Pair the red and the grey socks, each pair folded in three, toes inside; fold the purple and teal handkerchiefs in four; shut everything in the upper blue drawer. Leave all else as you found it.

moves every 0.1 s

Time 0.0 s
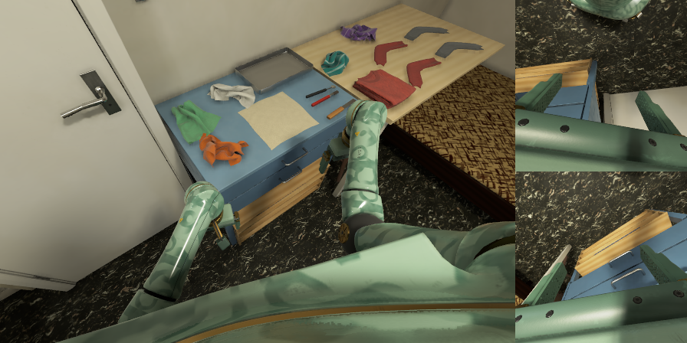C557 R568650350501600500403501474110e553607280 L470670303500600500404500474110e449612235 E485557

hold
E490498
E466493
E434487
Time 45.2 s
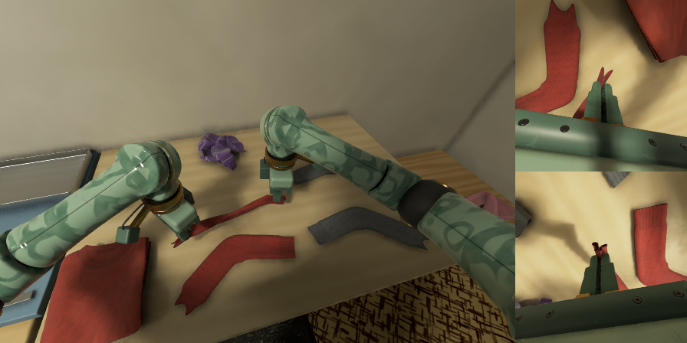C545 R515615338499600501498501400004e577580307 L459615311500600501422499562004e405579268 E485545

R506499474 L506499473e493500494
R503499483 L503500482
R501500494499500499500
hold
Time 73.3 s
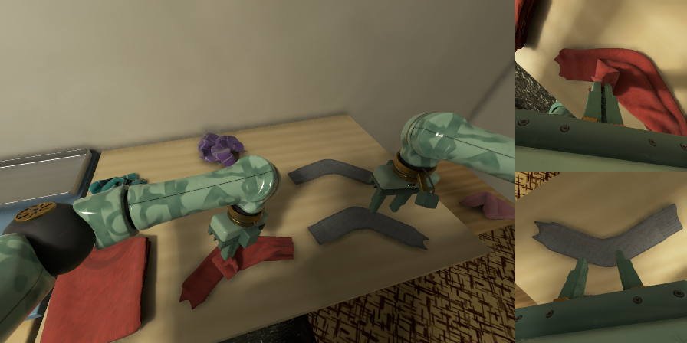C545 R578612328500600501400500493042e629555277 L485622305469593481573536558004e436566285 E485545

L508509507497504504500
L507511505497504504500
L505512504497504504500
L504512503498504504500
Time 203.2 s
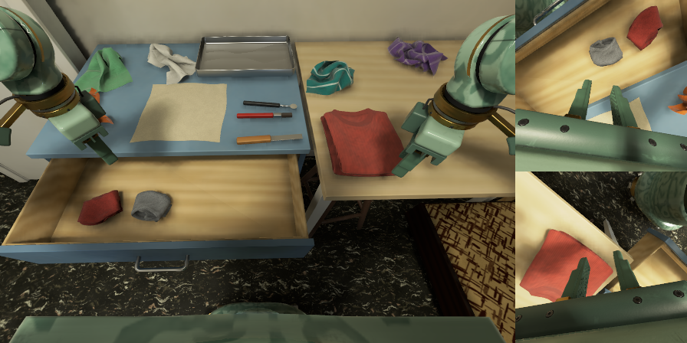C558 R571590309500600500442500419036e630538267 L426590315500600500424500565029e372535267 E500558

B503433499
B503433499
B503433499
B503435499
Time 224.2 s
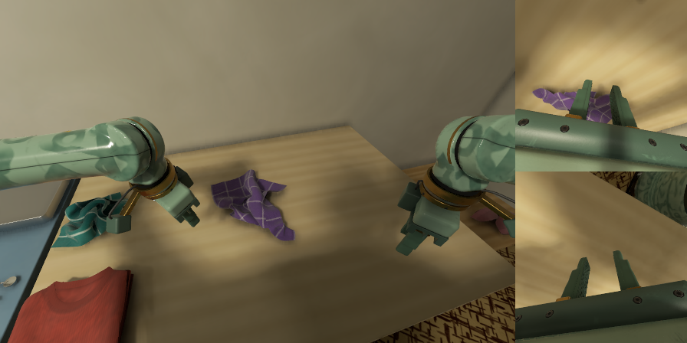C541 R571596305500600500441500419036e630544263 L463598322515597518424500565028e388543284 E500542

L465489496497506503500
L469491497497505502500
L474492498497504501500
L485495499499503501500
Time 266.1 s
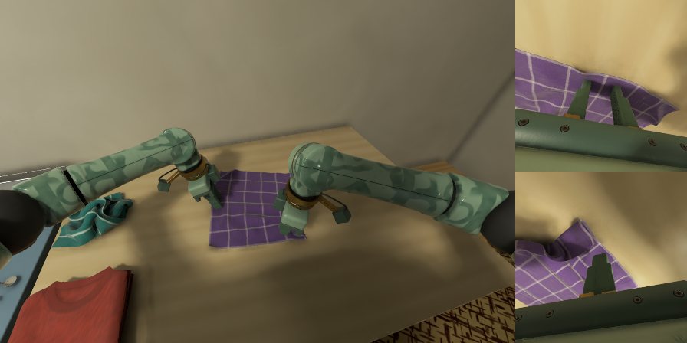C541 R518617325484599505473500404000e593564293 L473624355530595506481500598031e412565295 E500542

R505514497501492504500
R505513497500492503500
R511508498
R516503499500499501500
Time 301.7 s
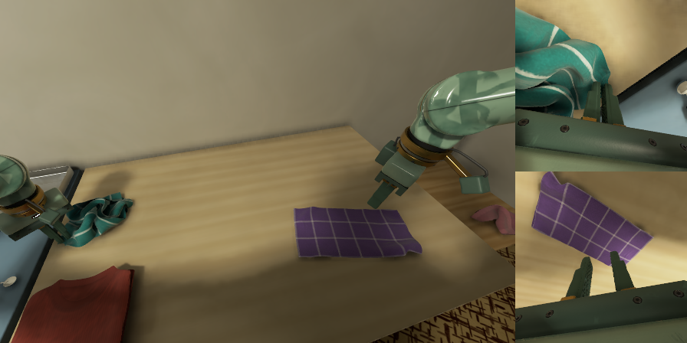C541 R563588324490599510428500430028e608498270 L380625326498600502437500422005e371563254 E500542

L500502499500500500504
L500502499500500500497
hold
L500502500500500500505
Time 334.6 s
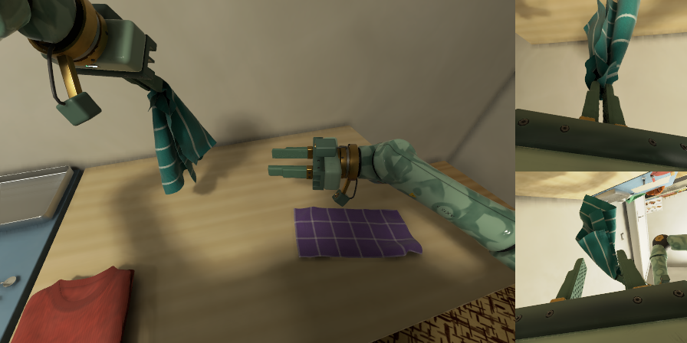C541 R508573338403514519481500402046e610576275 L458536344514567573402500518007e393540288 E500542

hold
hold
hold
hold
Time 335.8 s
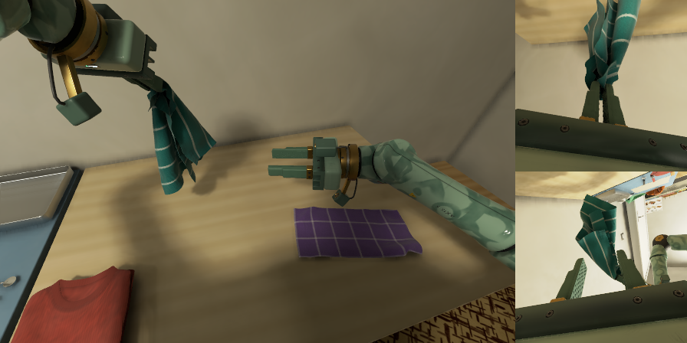C541 R508573338403514519481500402046e610576275 L458536344514567573402500518007e393540288 E500542

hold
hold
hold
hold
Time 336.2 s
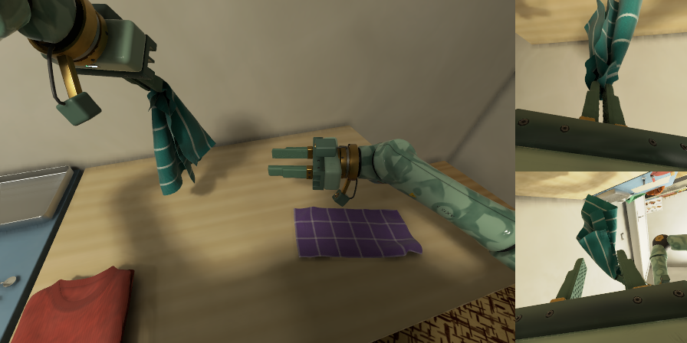C541 R508573338403514519481500402046e610576275 L458536344514567573402500518007e393540288 E500542

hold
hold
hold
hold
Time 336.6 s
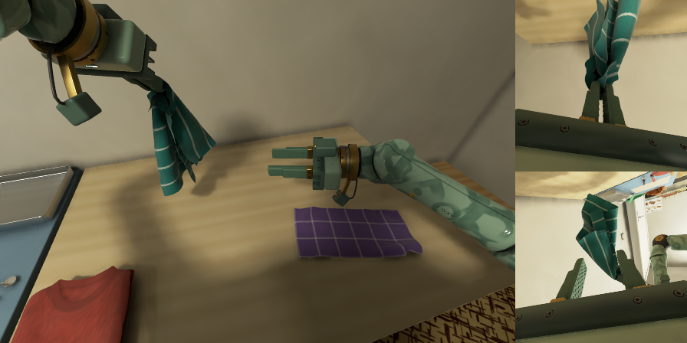C541 R508573338403514519481500402046e610576275 L458536344514567573402500518007e393540288 E500542

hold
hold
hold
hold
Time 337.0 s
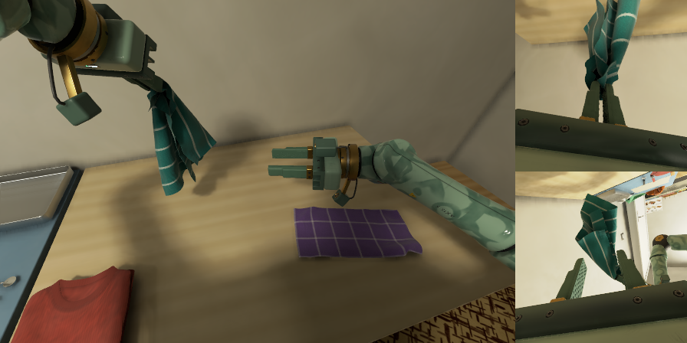C541 R508573338403514519481500402046e610576275 L458536344514567573402500518007e393540288 E500542

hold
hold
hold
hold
R493504496500505501497
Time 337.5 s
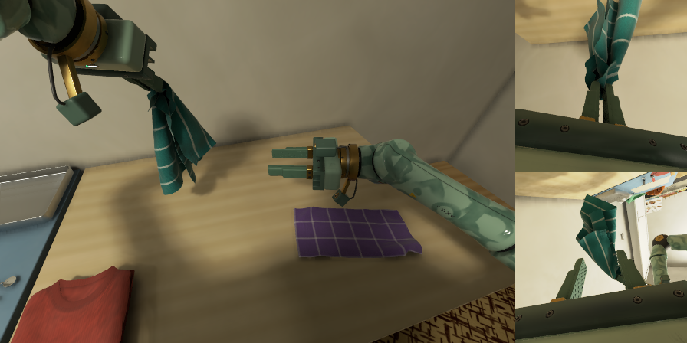C541 R508573338403514520480500402045e610576275 L458536344514567573402500518007e393540288 E500542

R486509492501511501500
R483510490501513501500
R483508489501512502496e505488502
R485506487501509503500e496511495
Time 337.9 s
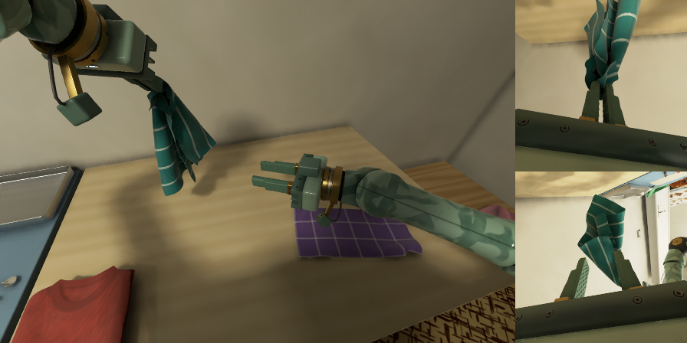C541 R501578334408511537463501407039e612575274 L458536344514567573402500518007e393540288 E500542

R488505489501507502500e486537486
R490507494501509501500e479546481
R488507494501511502500e471550476 L500499499
R485507491501512502496e462553470
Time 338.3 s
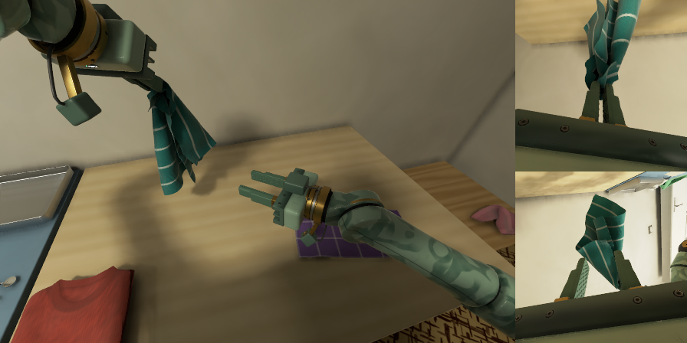C541 R495580330413508549451500413035e604592267 L458536343514567573402500518007e393540288 E500542

R484508490501513502500e456551465
R485509491502514502500e452544463
R484508496502514501500
R482507500501514501497
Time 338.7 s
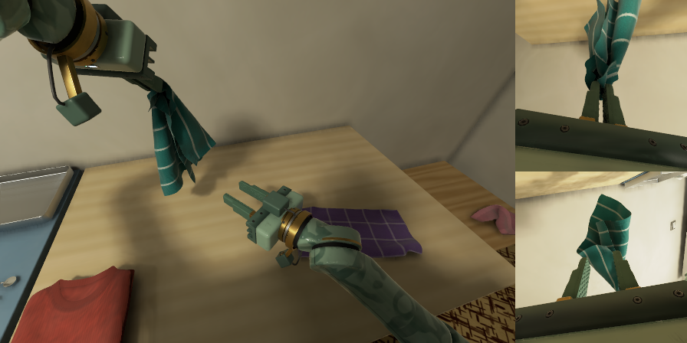C541 R488584327424504565435501424032e584611252 L458536343514567573402500518007e393540288 E500542

R481507502501513501500
R481506502502513501500
R481505502502513501500
R482505501501512500500
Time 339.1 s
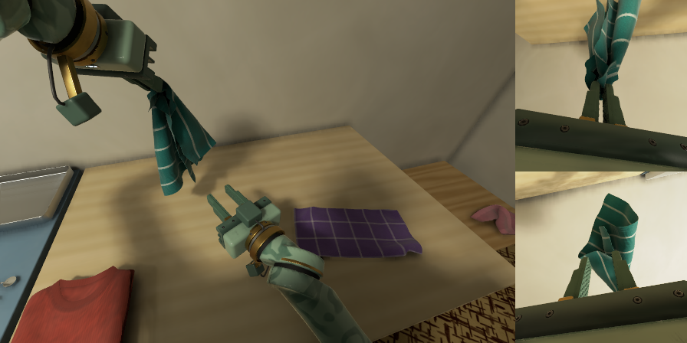C541 R480586329439501579421501439032e560618239 L458536343514567573402500518007e393540288 E500542

R489504500501508500500e475501487
R496501500e504499506
R500500500e516498516
R498501500500501500497e509498512
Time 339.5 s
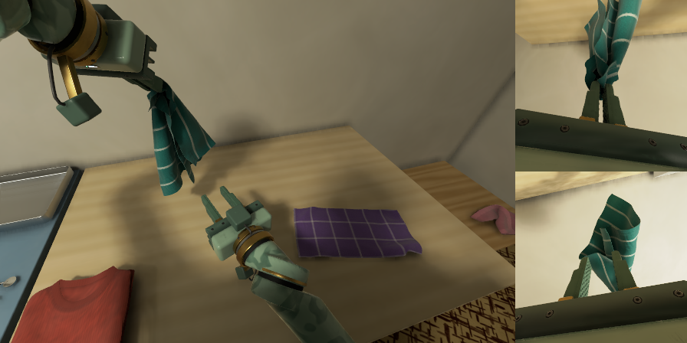C541 R478587329443501582418501443032e557618239 L458536343514567573402500518007e393540288 E500542

R491503500500506501500e484500494
R486504501501509501500e471500487
R490502500501507500500e487499498
Re508498513
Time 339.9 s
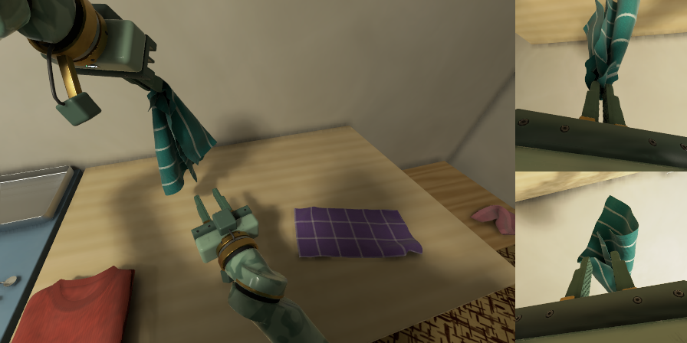C541 R474588329451499587413501451029e551618238 L458536343514567573402500518007e393540288 E500542

R501500500e517498520
R498502501500502500500e507498513
R489504501501507501500e483499497
R487503500501509501500e474499490
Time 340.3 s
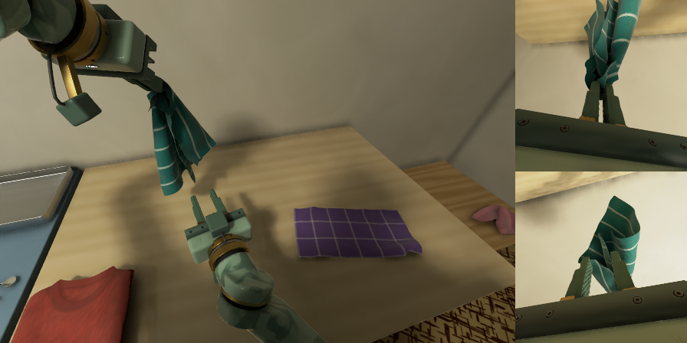C541 R471590330457498590410500457029e552617242 L458536343514567573402500518007e393540288 E500542

R492501499
hold
hold
hold
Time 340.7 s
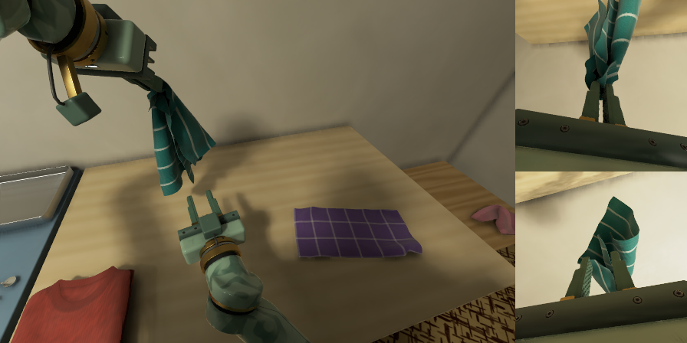C541 R470590330459498591409500459029e548617240 L458536343514567573402500518007e393540288 E500542

hold
hold
hold
Re511498516
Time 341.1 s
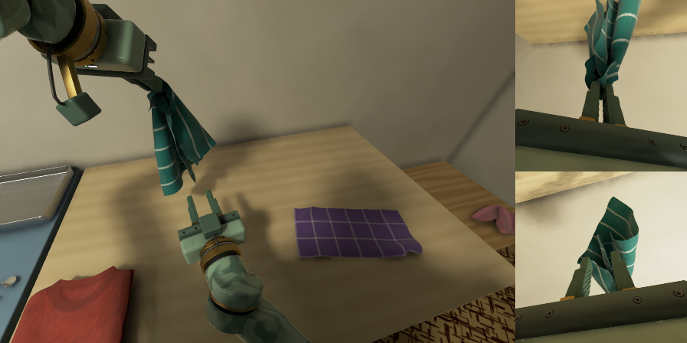C541 R470590330459498591409500459029e548617240 L458536343514567573402500518007e393540288 E500542

R500500499e523494534
Re526490542
Re523486543
R500500500e520482542
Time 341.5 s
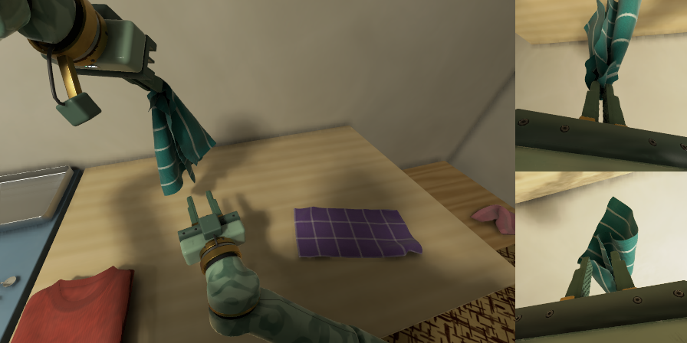C541 R470590330459498591409500459029e558613256 L458536343514567573402500518007e393540288 E500542

Re517478542
R500500500500500499500e513474541
Re510471540
Re507469537
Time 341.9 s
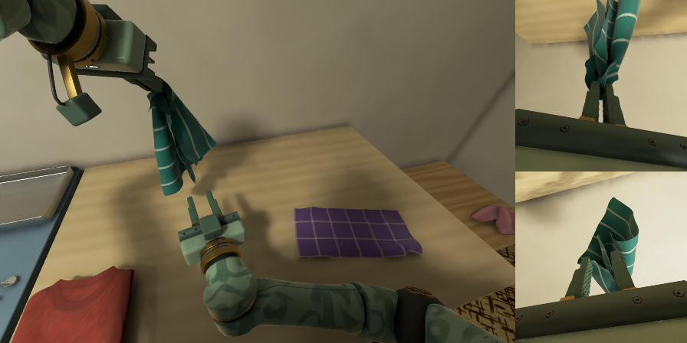C541 R470590330459498591409501459029e564602274 L458536343514567573402500518007e393540288 E500542

R501499500e503467535
Re500465532
R500500501e498474522
Re498488509
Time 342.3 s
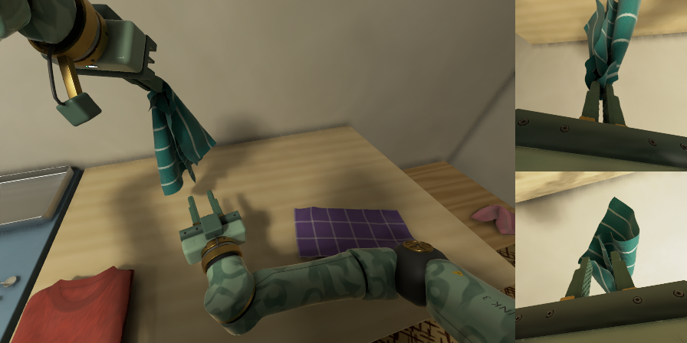C541 R471590330459498591409500459029e565588287 L458536343514567573402500518007e393540288 E500542

hold
hold
R500499499
R499499501
R495499510
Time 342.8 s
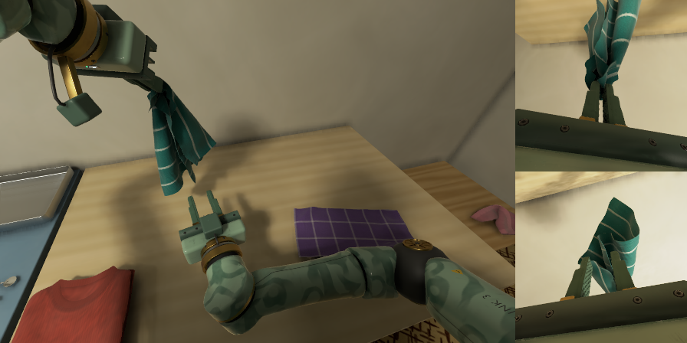C541 R470590330459498591409500459029e565588288 L458536344514567573402500518007e393540288 E500542

R490500519
R487500522e487490508
R488500521e488489508
R492500517500500500500e491492505
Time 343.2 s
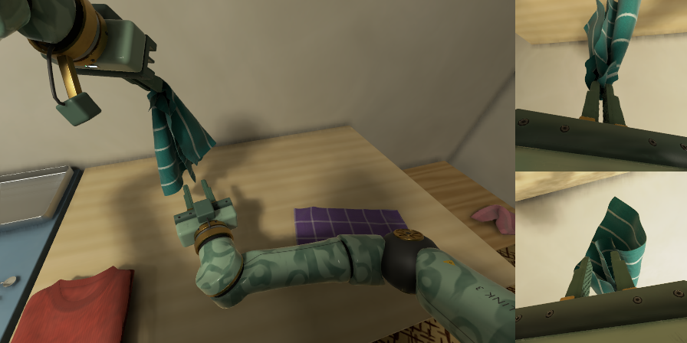C541 R465590339459498591409500459029e560584290 L458536343514567573402500518007e393540288 E500542

R495499514500500500497e493494503
R495499512e494495503
R495500511e494495503
R495500511e494495503
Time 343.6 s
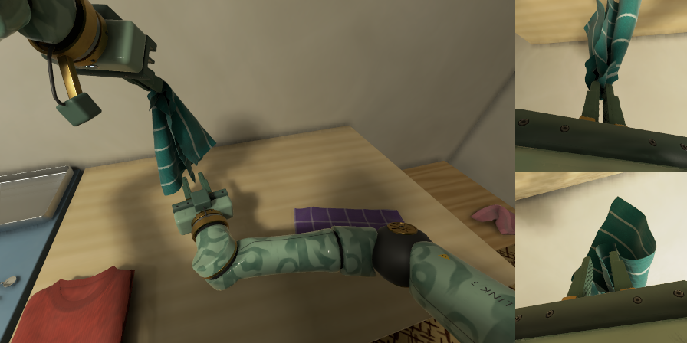C541 R463590345459498591409500459026e557582292 L458536343514567573402500518007e393540288 E500542

R496499510e494495502
R498499506e497497501
Re499499501
hold
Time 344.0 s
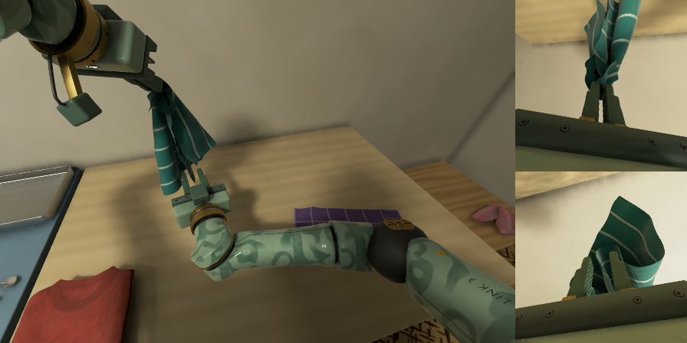C541 R462590348459498591409500459026e556580292 L458536343514567573402500518007e393540288 E500542

R500500499500500500491
R500499499
hold
hold
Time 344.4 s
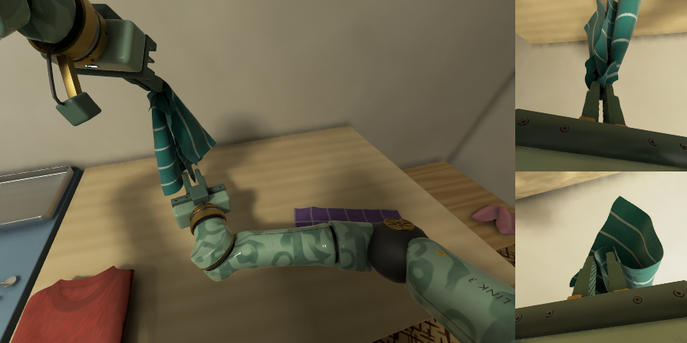C541 R462590348459498591409500459017e556580292 L458536343514567573402500518007e393540288 E500542

R501500500500500500492
hold
R500499499
R500499499500500500495
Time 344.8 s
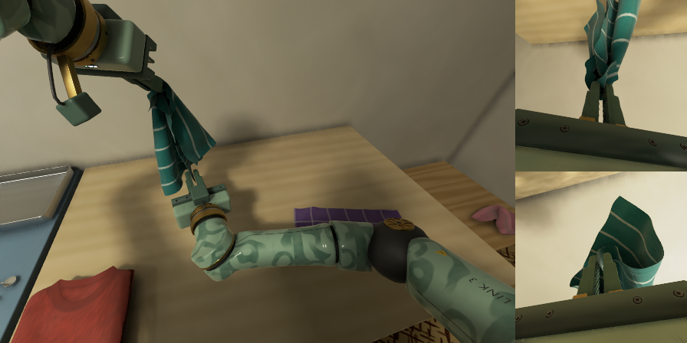C541 R462590348459498591409500459002e556580292 L458536343514567573402500518007e393540288 E500542

hold
hold
hold
R505497496500499496500
R511495493500499492500 L500500500
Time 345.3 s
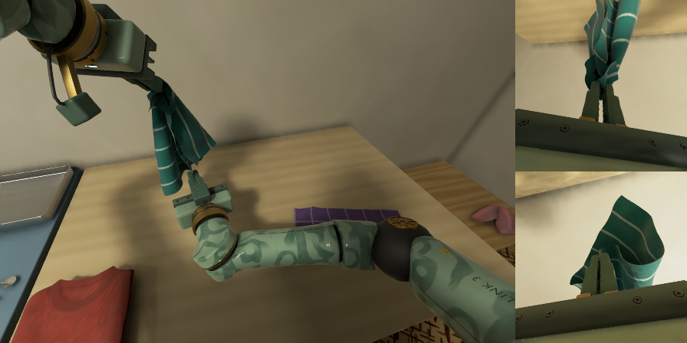C541 R464589347458500591409504458002e557580293 L458536343514567573402500518007e393540288 E500542

R515494491500498490500
R517493491499497489500e521487507 L500500500
R518492490499497488500e521484507 L499500500
R519490489499498487500e521483506 L499500501
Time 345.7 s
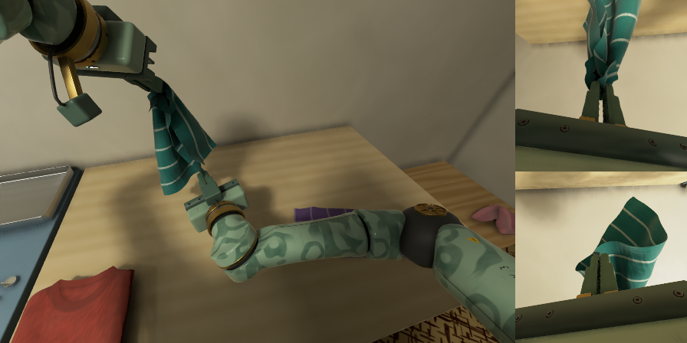C541 R471587343456509589413519455002e566575295 L458536344514567573402500518007e393540288 E500542

R521488489499498486500
R522486489499497486500 L500500500
R523483489499496485500 L500500500
R524481490499497484500e522471506 L499500501
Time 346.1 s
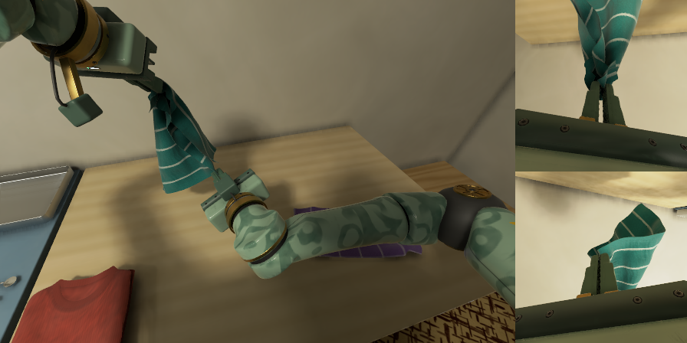C541 R481580338454520587421537450002e576567297 L457536344514567573402500518007e393541288 E500542

R524479491499497483500e521467505 L499501501
R523478493499497483500e520465503
R522476496499497483500e518462502 L499500500
R522475498498496483500 L499500500
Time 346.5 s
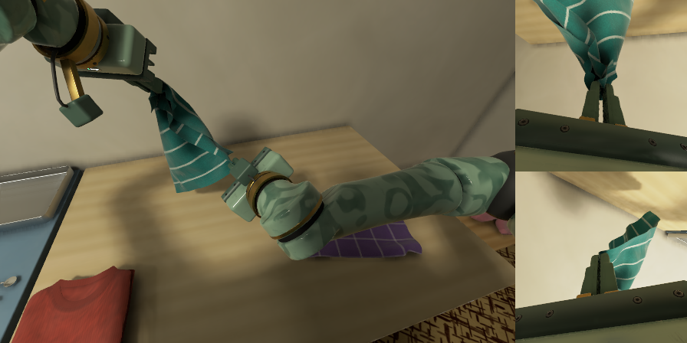C541 R491571335457533584436554446002e585551299 L457537345514567573402500518007e393541288 E500542

R521474500498496483500 L499501501
R519474502499497483500
R517473504499497483500 L499500501
R516474507498497483500 L499500501
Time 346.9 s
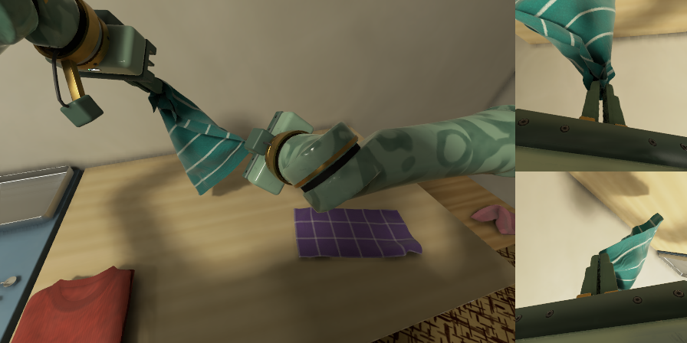C541 R499560337462545581455568442002e592535297 L457537346514567573402500518007e393542288 E500542

R515476509498497484500 L499500501
R514476510499497484500 L499500500
R511477510499497485500 L499500500
R509478511499497486500e499473493 L499500500
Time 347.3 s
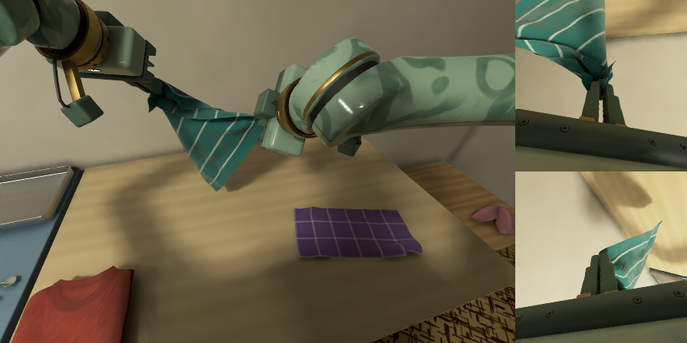C541 R505550341471555578475575438002e593522294 L456538346514567573402500518007e393542288 E500542

R508480511499497486500e497478495 L500501501
R507481510499497487500e496484496
R506483510499497488500e493485497 L499500500
R505484510499498488500 L499499500
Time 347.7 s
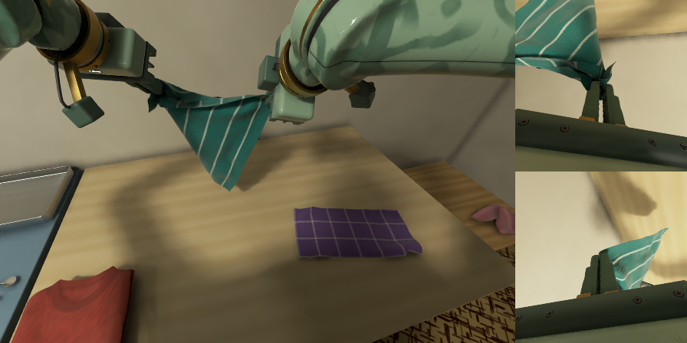C541 R508542346478561576493577436002e591514292 L456538347514567573402500518007e393543288 E500542

R504486509500498489500 L499500500
R503488507500498491500
R502493504500499495500
hold
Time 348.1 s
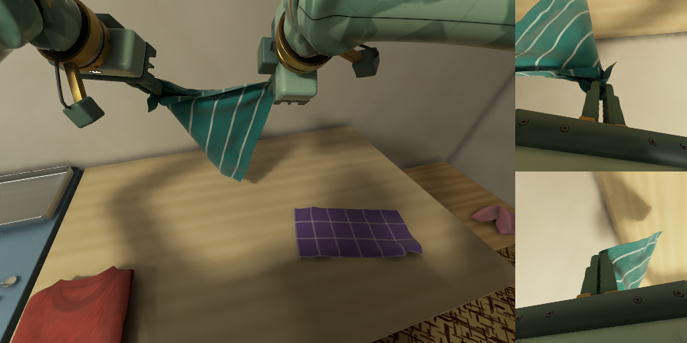C541 R509538349484564575503577436002e588510291 L456538347514567573402500518007e393543287 E500542

hold
hold
hold
hold
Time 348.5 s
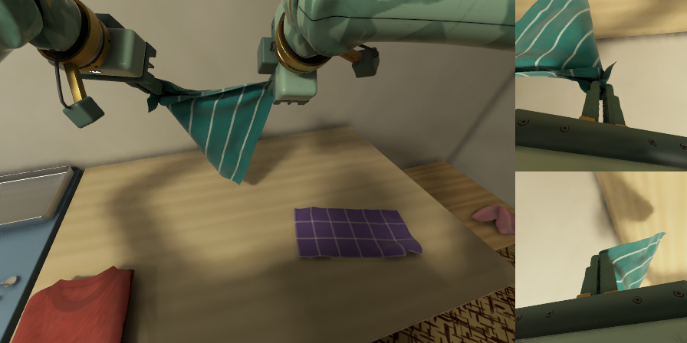C541 R509538349484563576502577436002e588510291 L456538347514567573402500518007e393543287 E500542

hold
R500497499 L500497499
R500490498e499495498 L500490498e496484494
R500482498e499488496 L500482498e494471489
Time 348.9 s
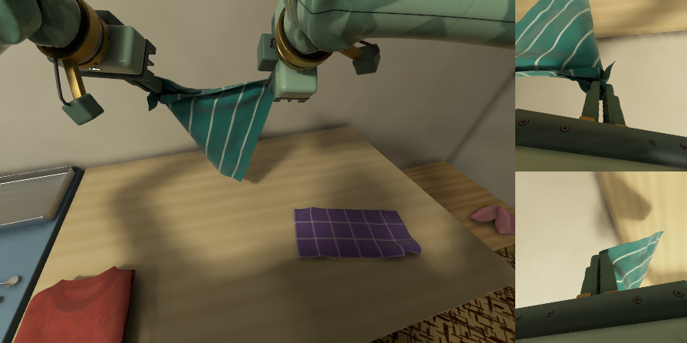C542 R509537349484563576502577436002e588511292 L456537347514567573402500518007e392542287 E500542

R500476497e498482495 L500476497e495465488
R500473497e498481494 L500473497e497465489
R500473500501500500500e498481494 L500473499e498468491
R500479500e498484496 L500478500e499475493
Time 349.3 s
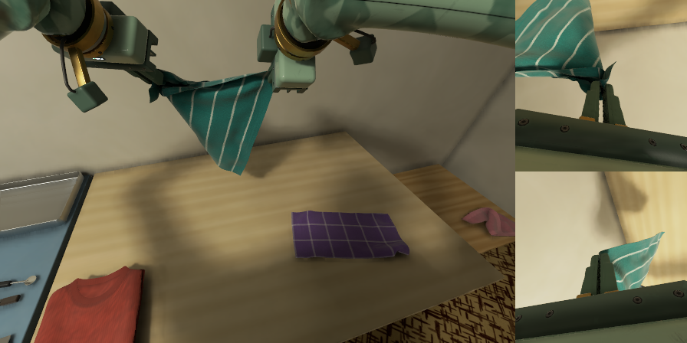C541 R509535354484563576502577437002e587512294 L456535351514567573402500518007e391536287 E500542

R500482500e499486496 L500481500e500479493
R500479500e498484496 L500480500e500477493
R500480499e498483496 L500480499e500478493
R500480499e498483496 L500479499e500477493
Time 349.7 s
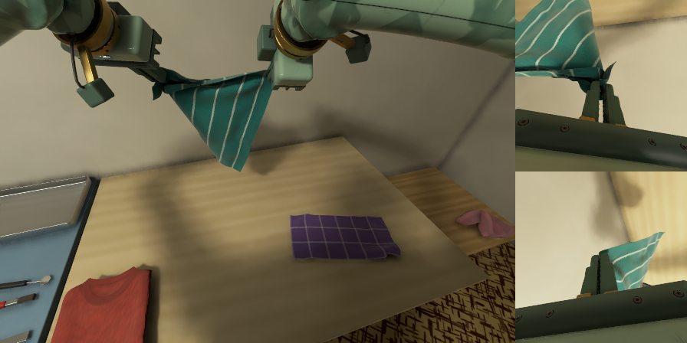C541 R509536358484563576502577437002e586514296 L456536355514567573402500518007e391536289 E500542

R500479500e498483496 L500480500e500476493
R500481500499500500500e498485497 L500481500e500477494
R500486500e499489498 L500486500e500481495
R500493501e500495500 L500492501e499487496
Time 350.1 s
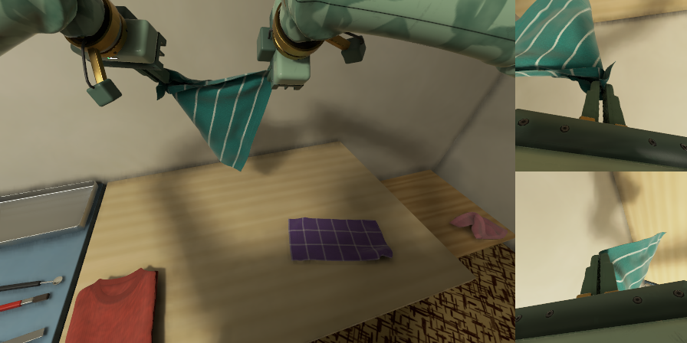C541 R509538361484563576502577436002e585516298 L456538359514567573402500518007e391534289 E500542

R500498501 L500498501
hold
hold
hold
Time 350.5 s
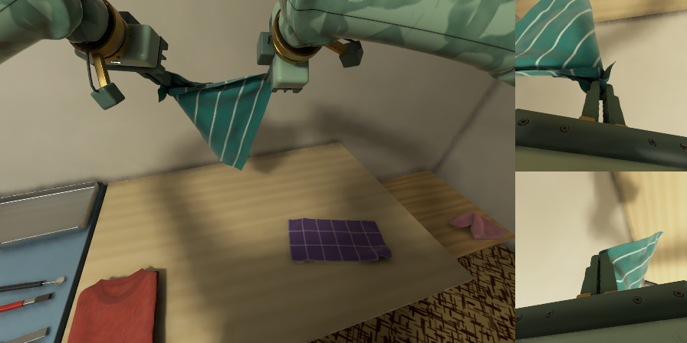C541 R509539362484563576502577436002e585517298 L456539359514567573402500519007e391534289 E500542

hold
hold
L501508499503503499500
L502519499505505498500
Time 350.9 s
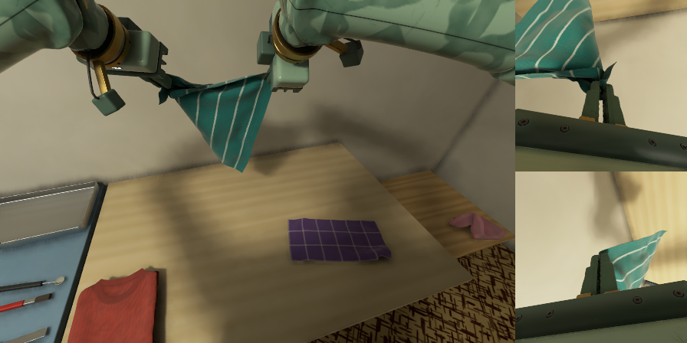C541 R509539362484563576502577436002e585517298 L456542359516565575402500521007e390536288 E500542

L503523498506506497500
L504523498507506497500
L506525498507506497500
L507525498506506497500
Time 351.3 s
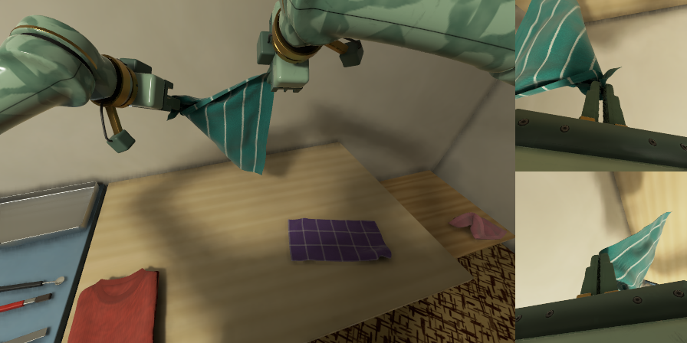C541 R509539362484563576502577436002e585517298 L458553359526556579405502530008e386546284 E500542

L508525498506505497500
L510525498507505497500
L512525498507506497500
L513526498506506497500
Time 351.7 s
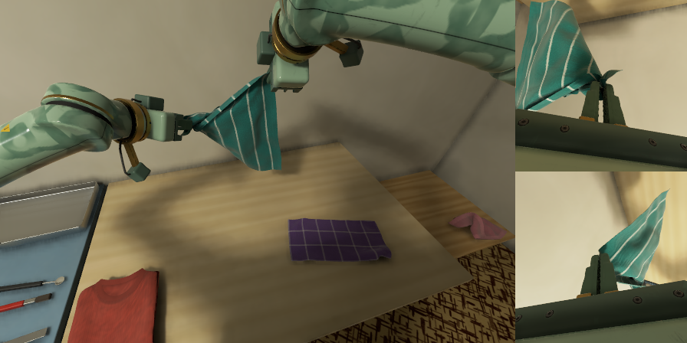C541 R509539362484563576502577436002e585517298 L463564358535547581408503538008e383556280 E500542

L515525499506506497500
L517523499506506497500
L518522499507505497500
L518520499507505497500
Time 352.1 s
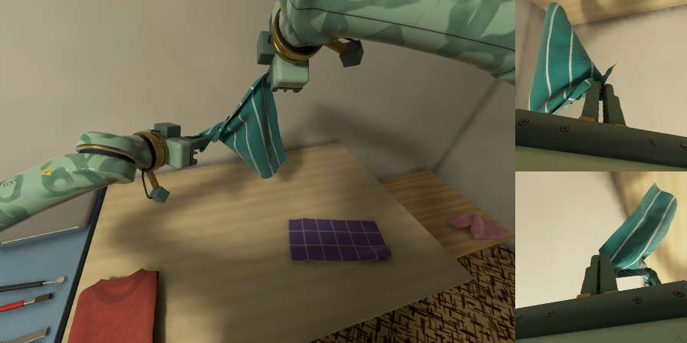C541 R509539362484563576502577436002e585517298 L470574358543538582411503546008e385566278 E500542

L520519499506506497500
L520518499506506498500
L520515499507506497500
L520513499507505497500e510517498
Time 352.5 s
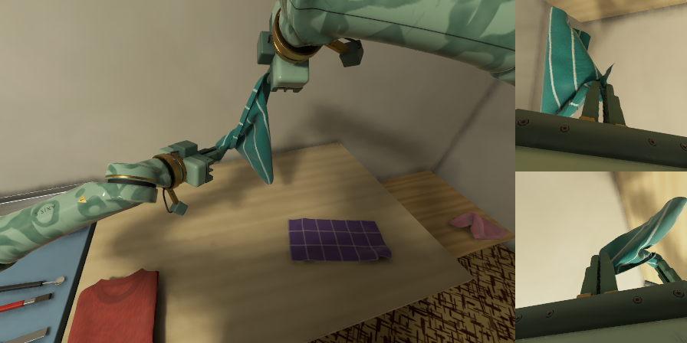C541 R509539362484563576502577436002e585517298 L479582358552528581416502554008e389575277 E500542

L520512499506505497500
L518511499506505498517
L511506499504504499500
hold
